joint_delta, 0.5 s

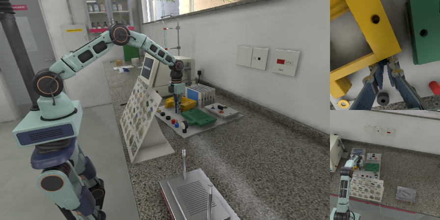R joints -8 58 2 69 -2 54 0, 645 101 28, 0 -1 -100, 19 -98 1, 9. Torso joints 451. Base. Camera 268 -865 498, 27 87 -41, 95 -32 -7

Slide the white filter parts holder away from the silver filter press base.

R485461500569508472527491 B500500500
